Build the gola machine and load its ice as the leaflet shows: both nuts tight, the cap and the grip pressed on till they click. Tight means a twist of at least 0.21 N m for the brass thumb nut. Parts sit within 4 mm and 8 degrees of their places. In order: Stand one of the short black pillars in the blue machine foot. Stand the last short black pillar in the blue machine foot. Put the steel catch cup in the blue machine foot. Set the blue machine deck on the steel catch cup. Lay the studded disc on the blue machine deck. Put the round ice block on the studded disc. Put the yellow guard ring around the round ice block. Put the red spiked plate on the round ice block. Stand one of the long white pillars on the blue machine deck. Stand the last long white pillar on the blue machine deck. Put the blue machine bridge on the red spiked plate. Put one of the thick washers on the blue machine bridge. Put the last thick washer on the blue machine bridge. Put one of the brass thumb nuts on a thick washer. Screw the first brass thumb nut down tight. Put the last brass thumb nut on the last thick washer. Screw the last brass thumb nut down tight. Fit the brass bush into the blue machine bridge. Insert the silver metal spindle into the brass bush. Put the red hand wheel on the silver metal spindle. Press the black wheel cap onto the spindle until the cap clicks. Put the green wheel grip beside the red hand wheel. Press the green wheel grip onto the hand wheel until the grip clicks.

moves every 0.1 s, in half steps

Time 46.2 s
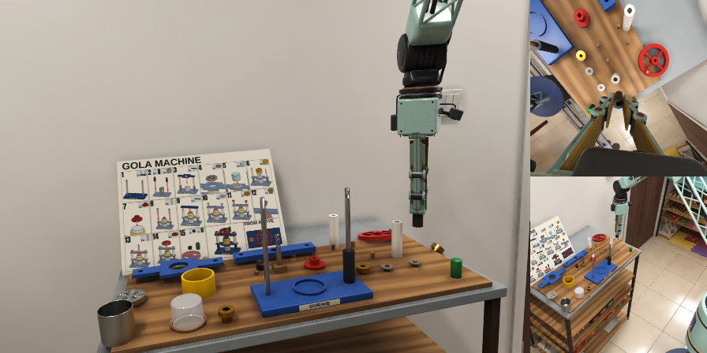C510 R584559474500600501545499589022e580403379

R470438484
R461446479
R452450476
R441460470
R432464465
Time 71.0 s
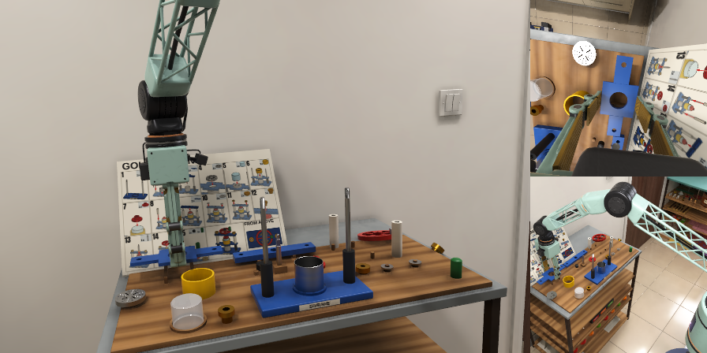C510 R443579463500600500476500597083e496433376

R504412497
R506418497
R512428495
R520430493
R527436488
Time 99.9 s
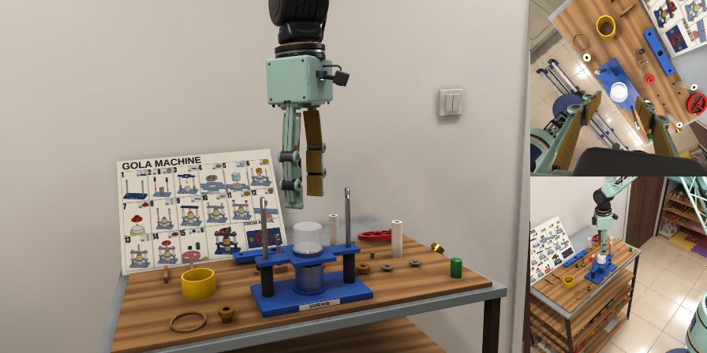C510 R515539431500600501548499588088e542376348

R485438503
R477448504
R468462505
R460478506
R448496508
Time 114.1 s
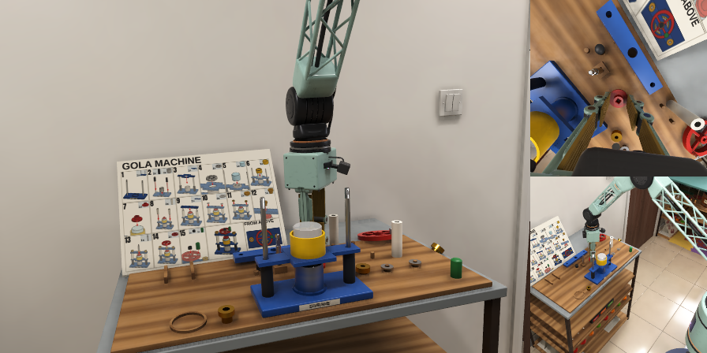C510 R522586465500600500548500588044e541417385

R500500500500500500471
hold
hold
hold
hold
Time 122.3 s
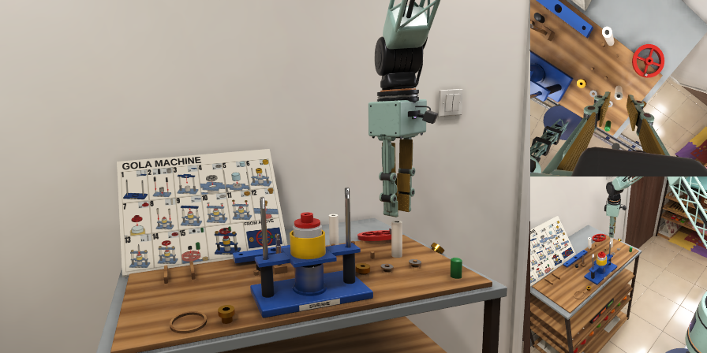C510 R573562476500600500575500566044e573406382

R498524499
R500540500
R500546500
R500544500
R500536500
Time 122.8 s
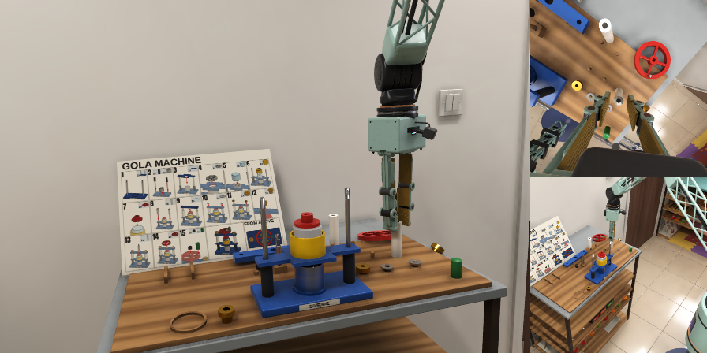C510 R573570475500600500575500566044e573411385

R500524500
R500514500
hold
R500502500
hold
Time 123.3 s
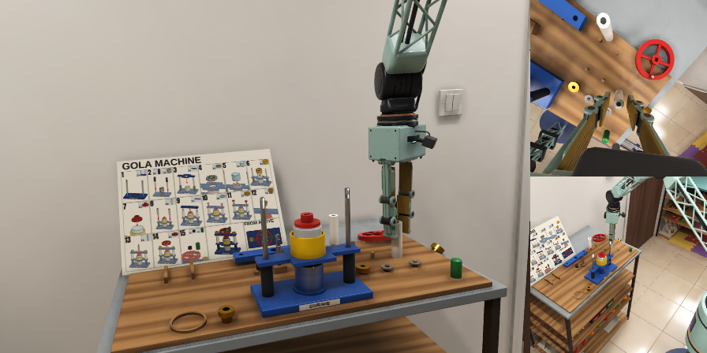C510 R573575475500600500575500566044e573413387

R500500500500500500471
hold
hold
hold
hold
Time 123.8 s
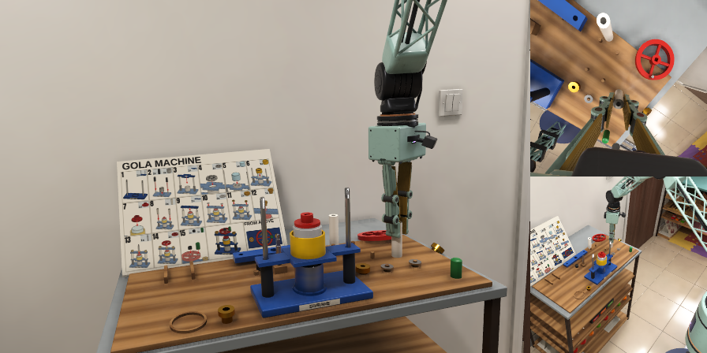C510 R573575475500600500575500566022e573413387

hold
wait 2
R498486499500500500490
R496468495
R482442479
R466424463
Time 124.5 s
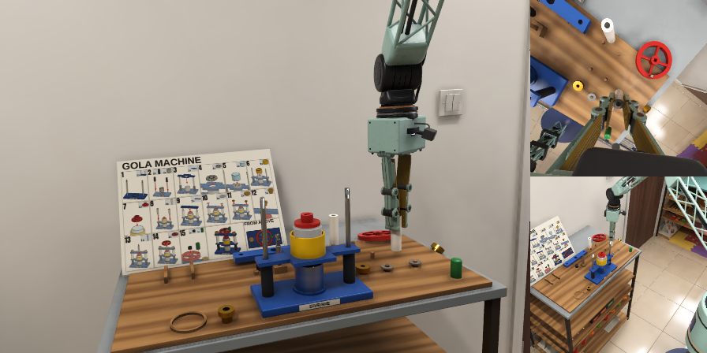C510 R572569474500600501575500566022e572408383

R452412446
R448408440
R445408438
R443406437
R443408437
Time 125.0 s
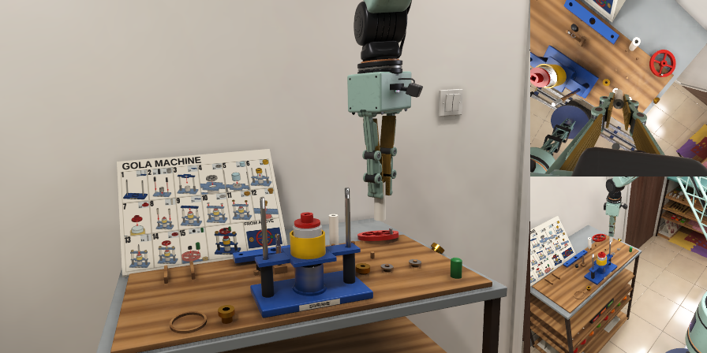C510 R557545459500600502575498566022e564386364

R445408438
R447410439
R448414442
R454424447
R460438456
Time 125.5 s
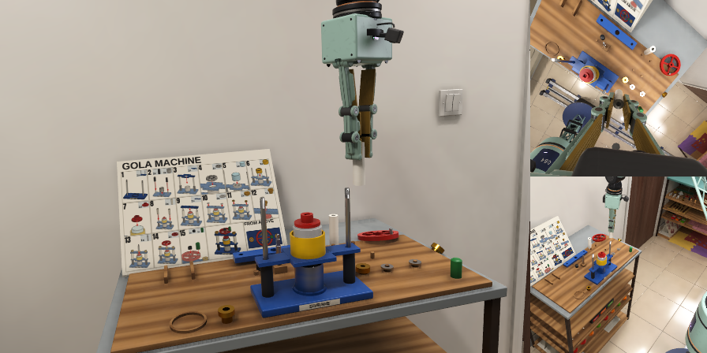C510 R543521443501600502575498566022e558370345

R467460464
R473478469
R481504481
R488524489
R495532497
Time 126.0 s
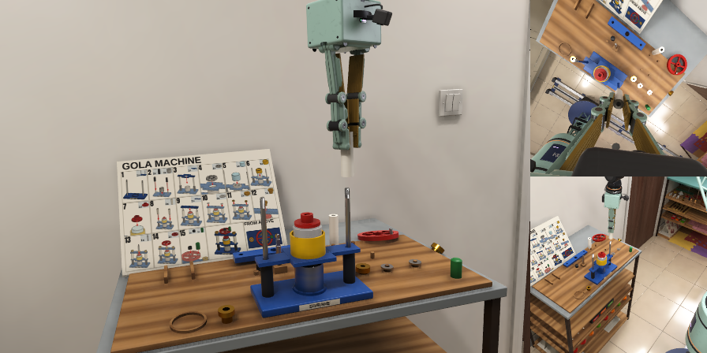C510 R537518436500600500575499566022e555367340

R499522497
R501508498
hold
hold
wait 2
R500502500
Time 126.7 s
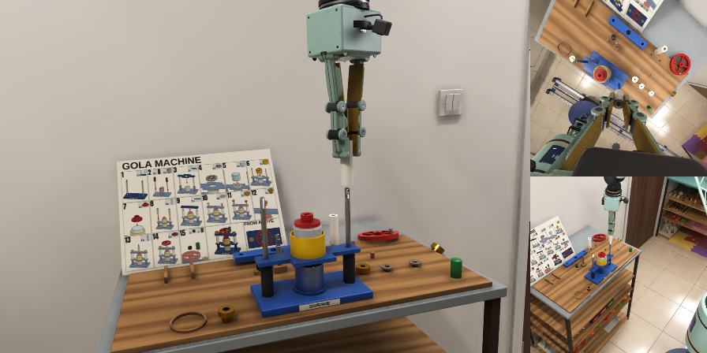C510 R537521436500600500575500566022e555368341

R500506500
R501510503
R501510503
R500510500
R498510499
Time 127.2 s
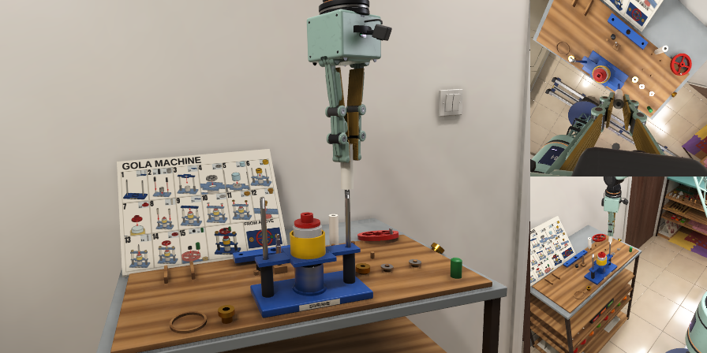C510 R537523436500600500575500566022e555369342

R500508500
hold
hold
hold
hold
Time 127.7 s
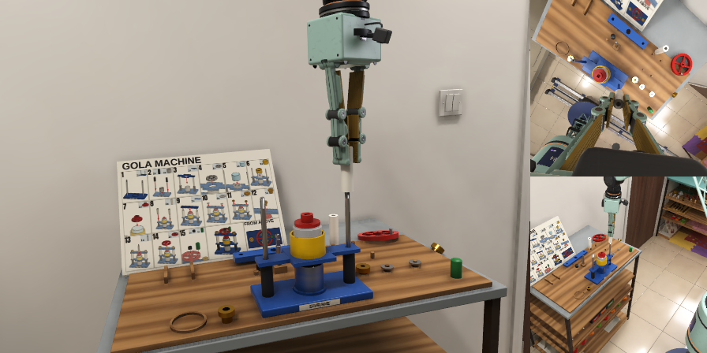C510 R537524436500600500575500566022e555369343

R500514500
R500532500
R499558502
R500572500
R500580500
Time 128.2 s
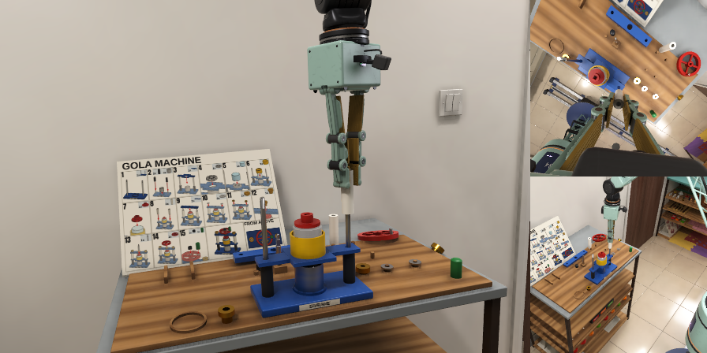C510 R537538436500600499575500566022e554374349

R500578500
R500566500
R500554500
R500536500502500501500
R500522500
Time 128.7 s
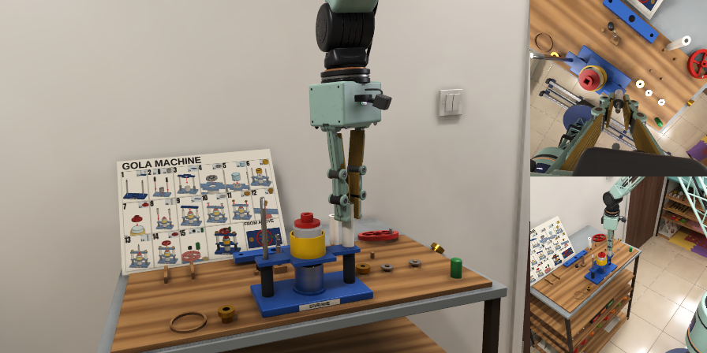C510 R537553436500600500575500566022e552381357

R500508500
hold
hold
R500502500500500500514
hold
hold
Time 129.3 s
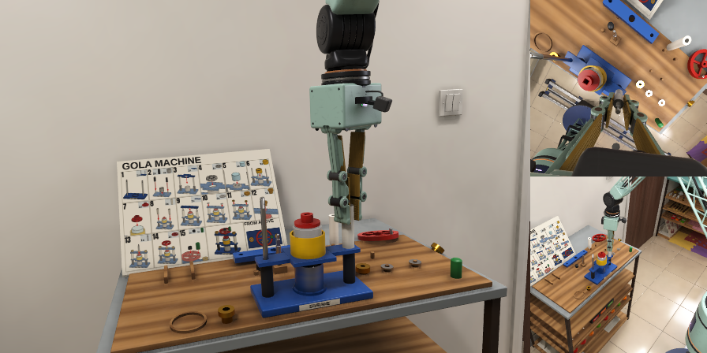C510 R537553436500600500575500566029e552381357

hold
hold
hold
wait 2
R500484500
R500466500500500500508
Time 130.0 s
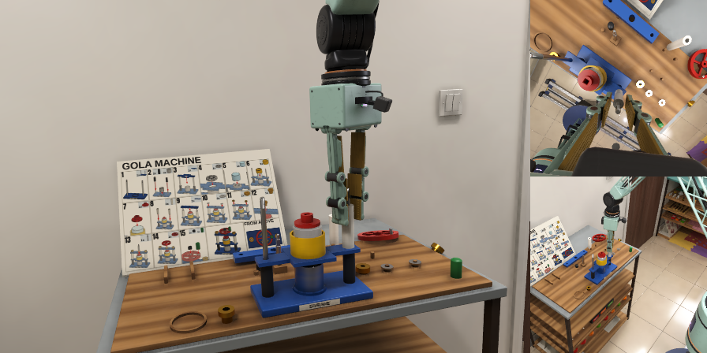C510 R537552436500600500575500566036e552381357

R500440500
R499424502
R499424506500498500500
R500436513498496499500
R501454523498496499500
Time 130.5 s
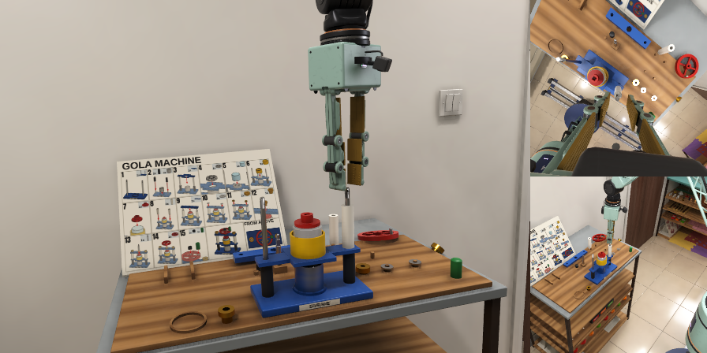C510 R536534437500600501574500567044e554373348

R502464530498496499500
R501476539498494499500
R500492550500494500500
R500508559500494500500
R501520564500494500500
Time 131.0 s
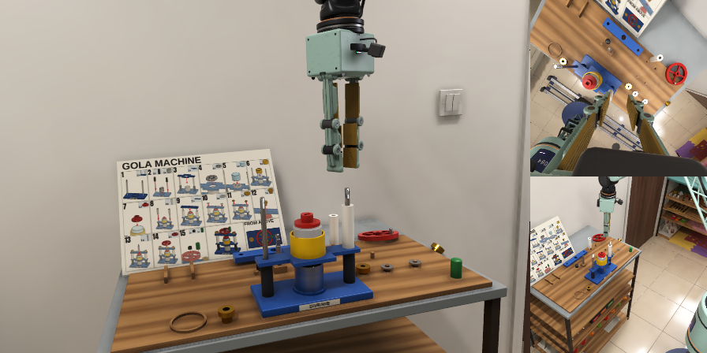C510 R537529449500600500570500571044e554378353

R502538581502492501500
R502550592502488501500
R503558602502488501500
R502562608504488500500
R502562606506488501500
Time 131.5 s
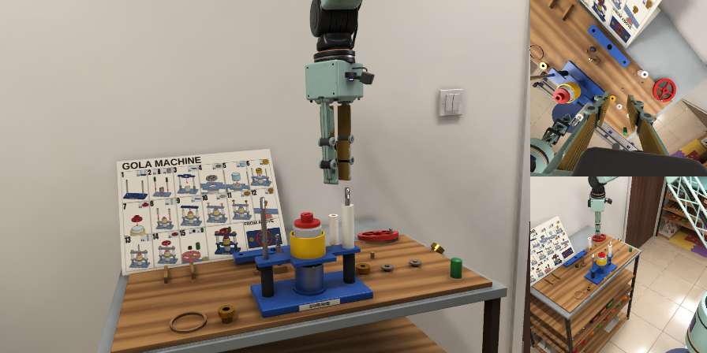C510 R538541473500600498563502578044e554398374

R501560598506488501500
R501558585506490501500
R502556572507492499500
R503552549507494499500
R501548532
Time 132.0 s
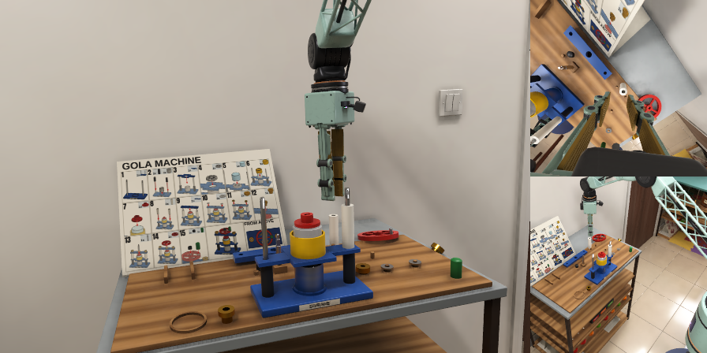C510 R538555493500600498556502583044e553421390

R502538517
R501524507
R499510502
hold
hold
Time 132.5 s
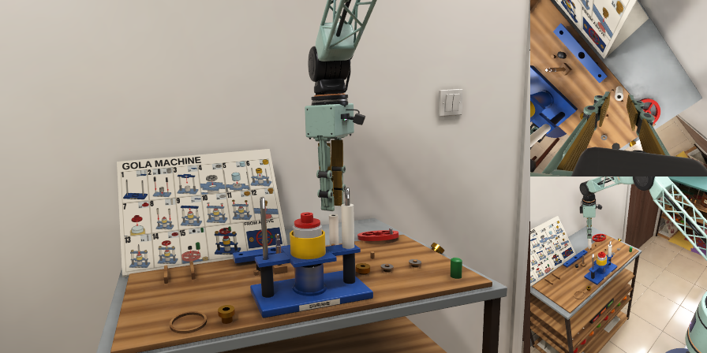C510 R538562496500600500556500583044e553424392

hold
hold
R502510501
R502524501
R502540501
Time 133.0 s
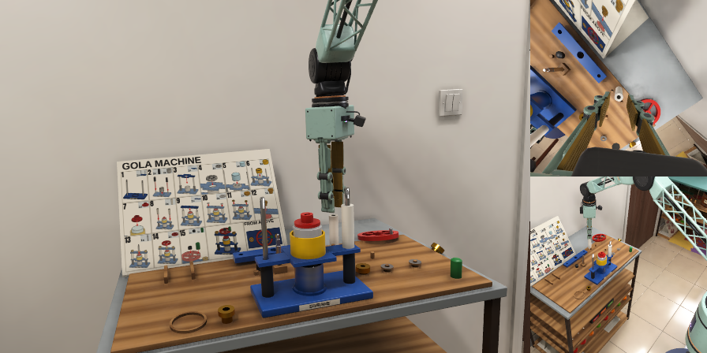C510 R538564496500600500556500583044e553425392

R502548501
R502544501
R500538500500498500500
R500524500
R500514500
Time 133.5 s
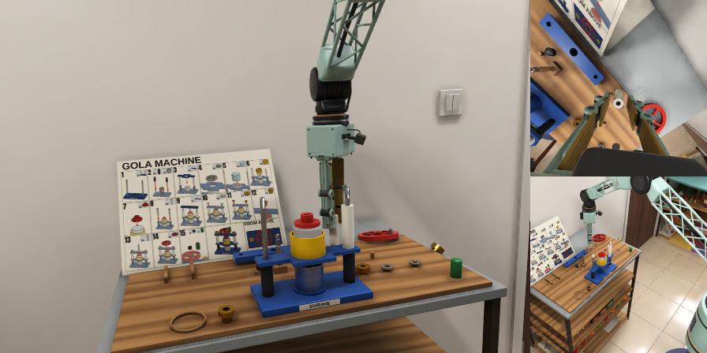C510 R539574496500600500555500583044e553431395

hold
hold
R500500500
R500502500500500500471
hold
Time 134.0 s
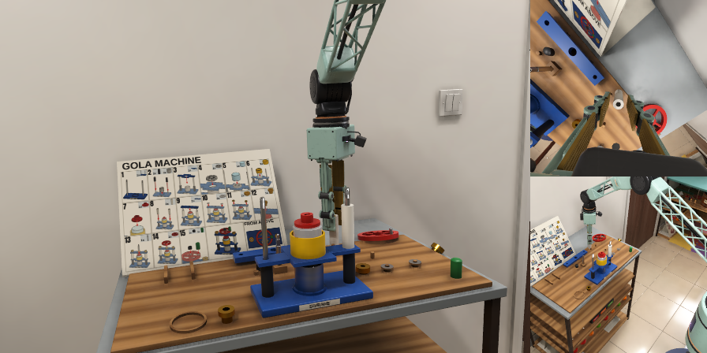C510 R539575496500600500555500583044e553431395

hold
hold
hold
hold
hold
hold
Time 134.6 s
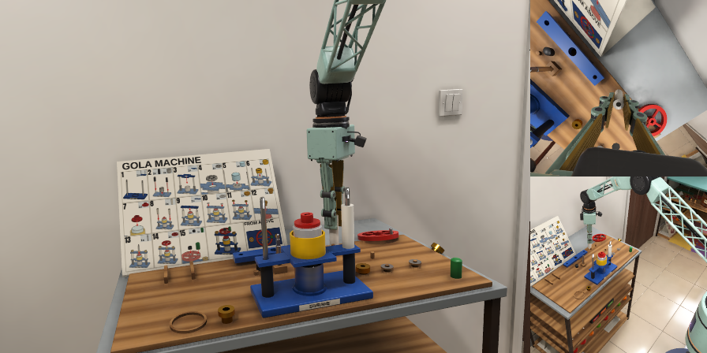C510 R539575496500600500555500583022e553431395

R500482500500500500490
R499464497
R494442490
R489432483500498500500
R482428470498496499500
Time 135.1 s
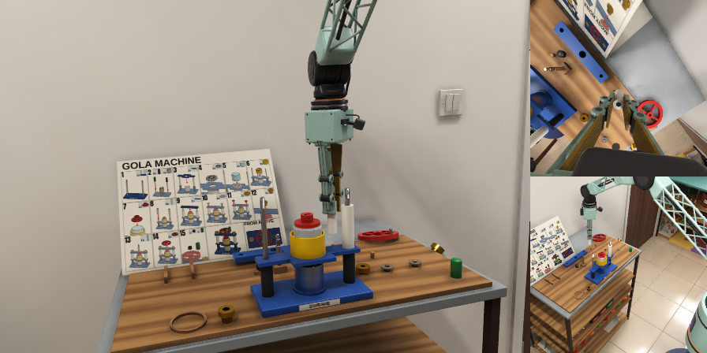C510 R537563494500600501554499584022e553423391

R476434460498494499500
R470442451497494501500
R465444442496492500500
R457444429496492500500
R450444416496490500500
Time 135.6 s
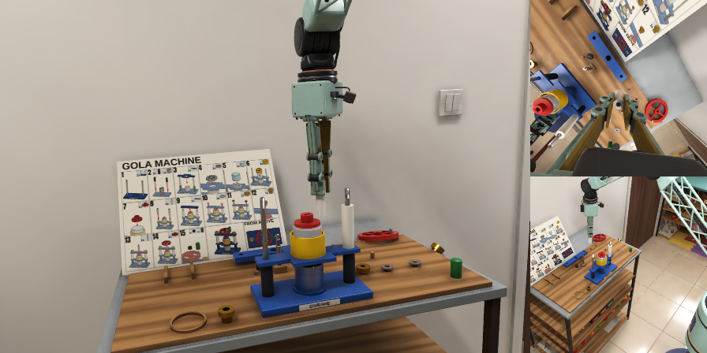C510 R528547478500600502548499587022e548405379

R443442405496490500500
R440440401496490500500
R439438398496488500500
R441438399496488500500
R441438399494490499500
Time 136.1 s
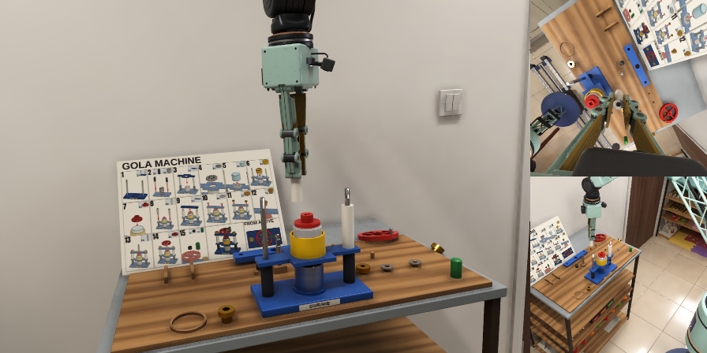C510 R513533454500600503540497592022e541384357

R440440401493490501500
R443444408493490501500
R450450416495490502500
R459460430
R469472444494496499500
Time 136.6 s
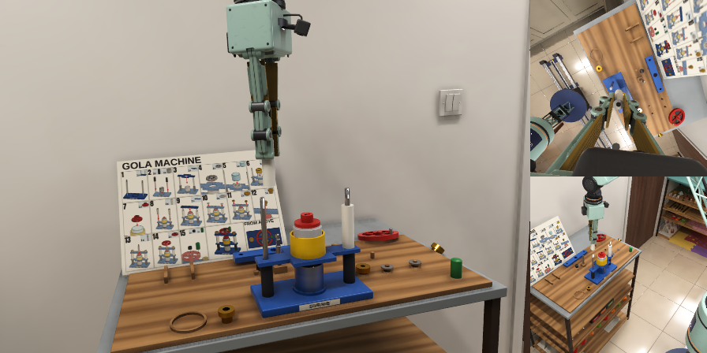C510 R498518430500600502532498595022e537370338

R478494465
R485514478496500500500
R492522489
R497518496
R501512503
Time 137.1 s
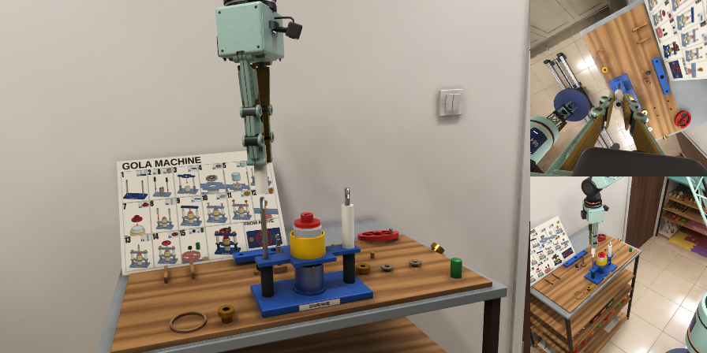C510 R495521425500600500532500595022e535369336

hold
R500500500
hold
hold
hold
R500502500
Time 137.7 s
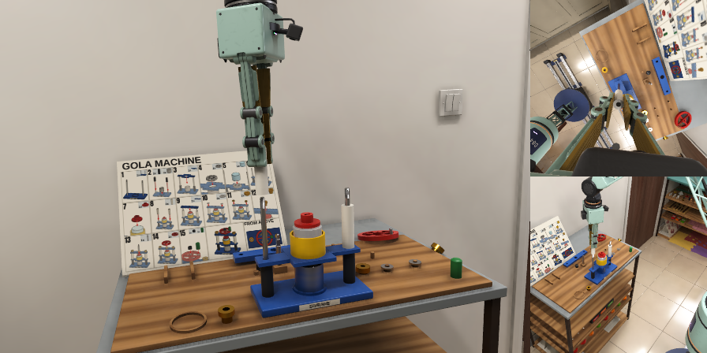C510 R495521426500600500532500595022e535370337

R500506500
R500508500
R500510500
R500510500
R500510500
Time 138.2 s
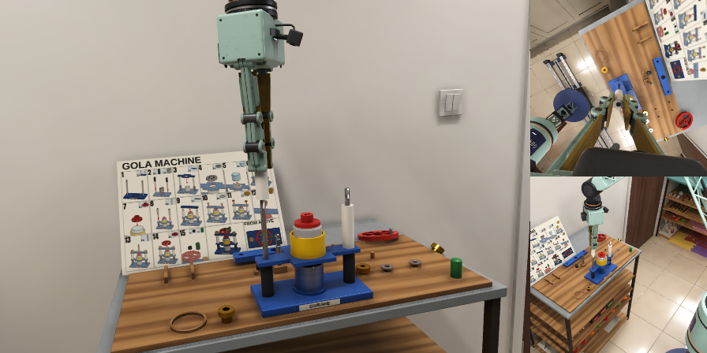C510 R495524426500600500532500595022e534370338

R500508500
hold
hold
hold
R500512500
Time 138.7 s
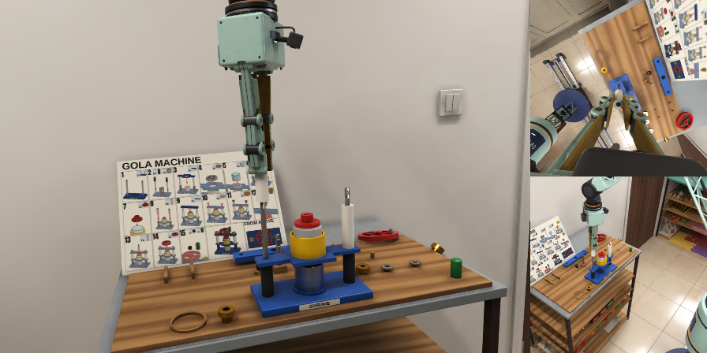C510 R495524426500600500532500595022e534371338

R500532500
R500556500
R500572500
R500582500
R500580500
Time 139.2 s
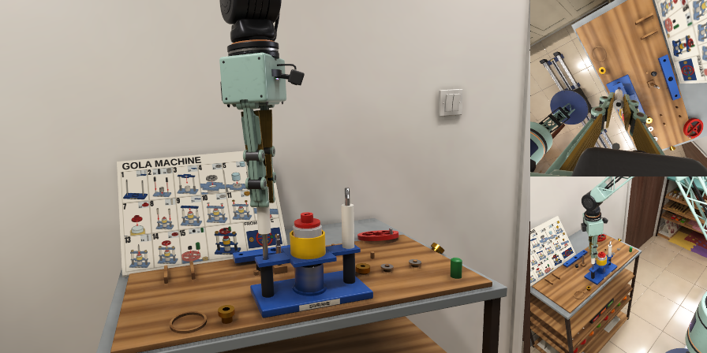C510 R495540426500600499532500595022e531377345

R500568500
R500552500
R500536500
R500522500
R500510500
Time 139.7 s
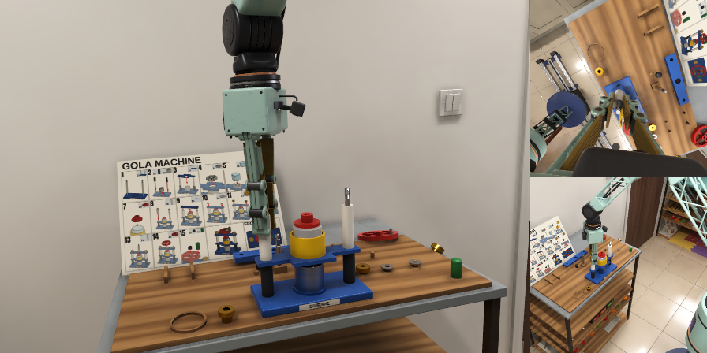C510 R495553426500600500532500595022e528383351

R500502500
hold
hold
R500502500500500500514
hold
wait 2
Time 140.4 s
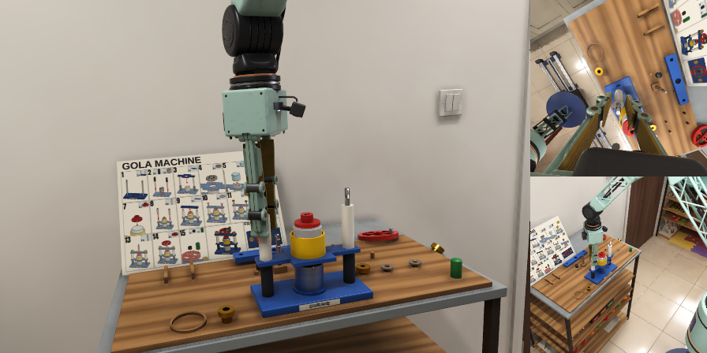C510 R495553426500600500532500595036e528383352

hold
hold
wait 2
R500484500
R500466500500500500515
R500438500
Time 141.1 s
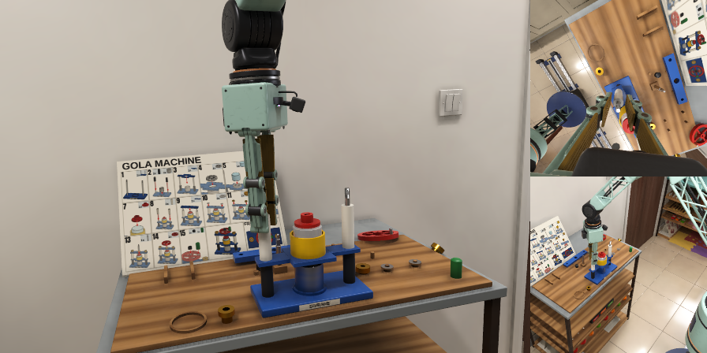C510 R495550426500600500532500595037e529381350

R500422500500498500500
R501420503500496500500
R501430507500492500500
R501444514498490499500
R500454521498490499500
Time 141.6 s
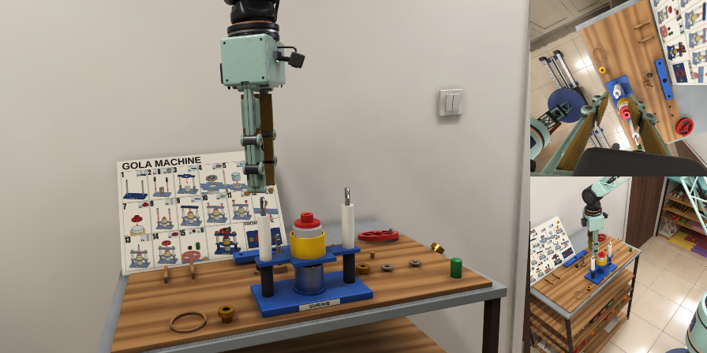C510 R495532427500600501528499596052e533373341

R499470531498492499500
R502488538498492499500
R502508547498490499500
R502524556500486500500
R503546570502482501500
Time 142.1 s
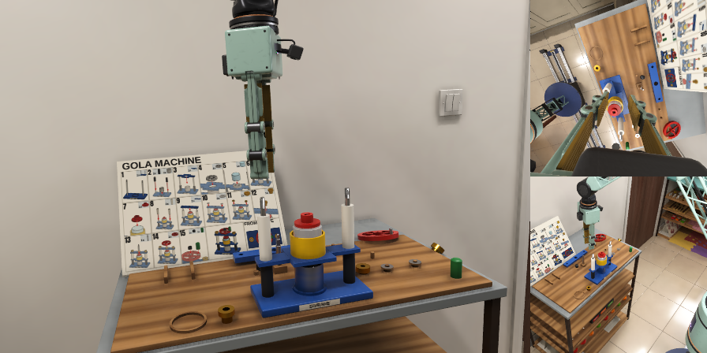C510 R496528438500600499518501598052e533378348

R506564581502480501500
R504576589502478501500
R504582593504476502500
R504580593504474500500
R505580591506476501500
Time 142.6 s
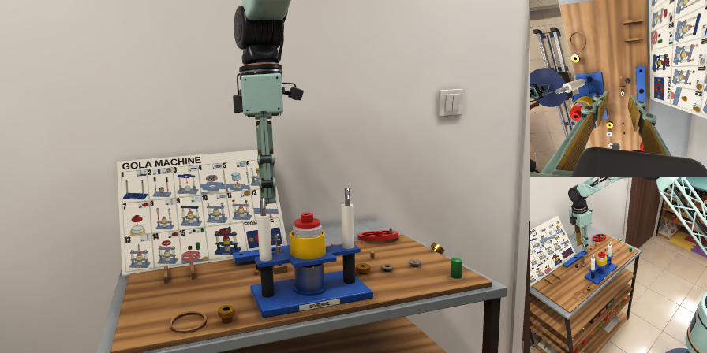C510 R498547461500600498496502600052e531400369

R503578582506478501500
R506576572506478501500
R503572561506482501500
R501570548506486501500
R501562532506490501500
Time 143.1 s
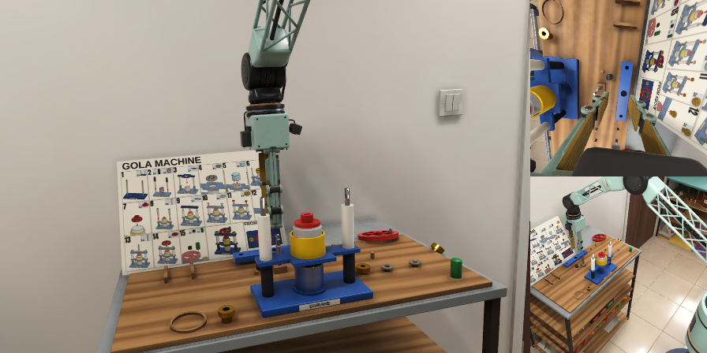C510 R499567479501600498478503598052e529422385

R499554518
R500540509
R500524504
R499510502
R500504500502498501500
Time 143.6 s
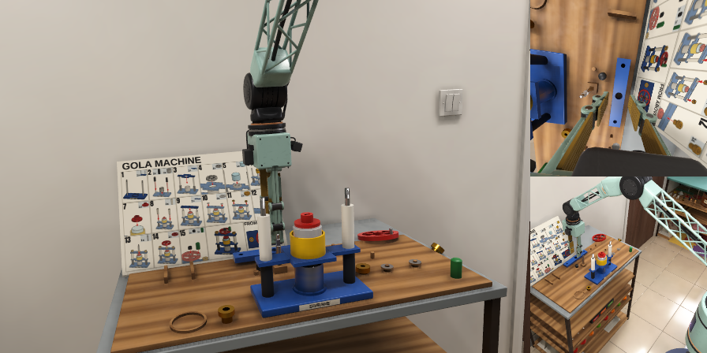C510 R499577482500600500476501597052e529428388

hold
hold
hold
R500514500
R502528501
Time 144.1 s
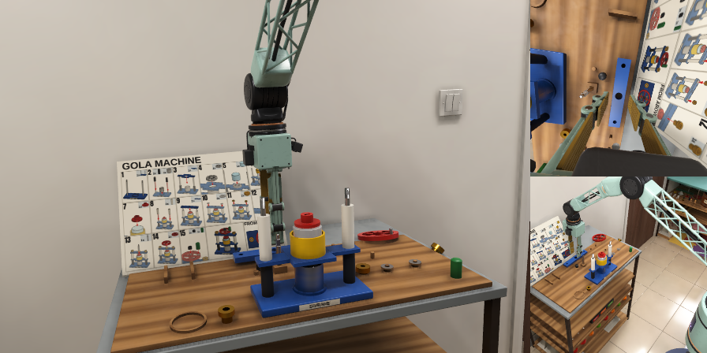C510 R499577482500600500475500597052e529428388

R502540501
R502540501
R502530501
R500520500
R500508500
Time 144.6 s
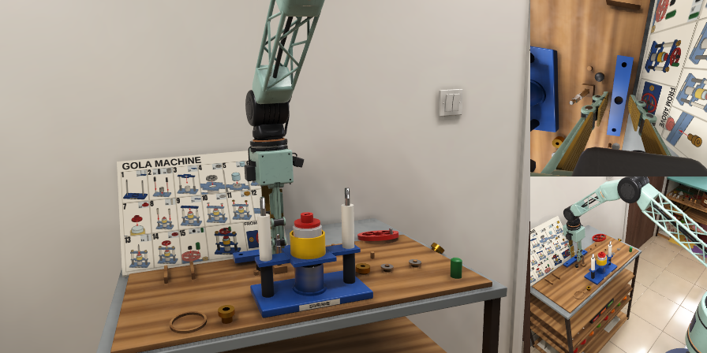C510 R499586482500600499475501597052e528433391

hold
hold
R500498500500500500475
hold
hold
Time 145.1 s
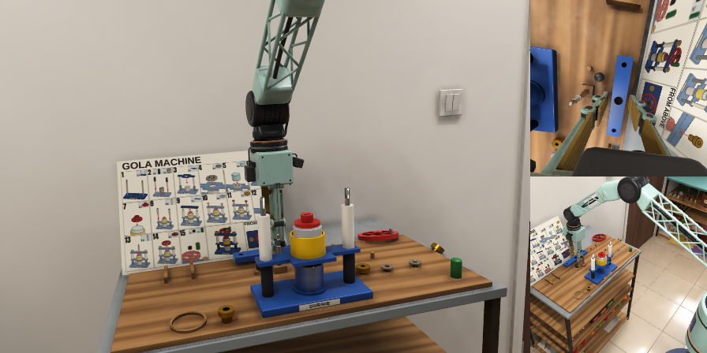C510 R499586482500600500475500597049e528433391

hold
hold
hold
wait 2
R500484500
R501466498
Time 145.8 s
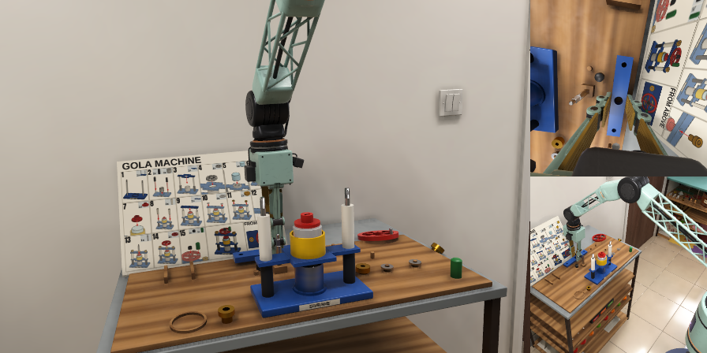C510 R499586482500600500475500597035e528432391

R501440494
R504426489
R506418481
R510422474
R513426464
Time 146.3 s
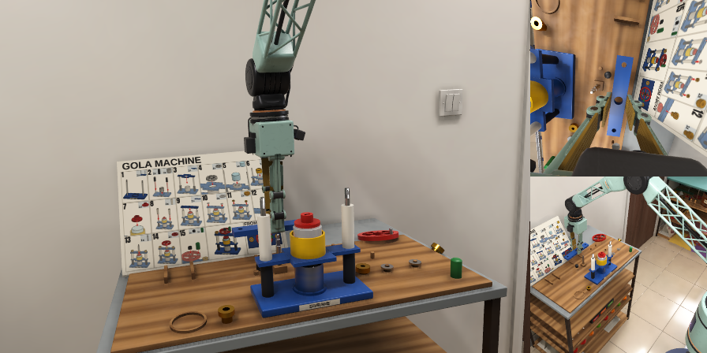C510 R501567478500600501475499597035e531418383

R517426452
R519426440
R523428433
R527428421
R530424412
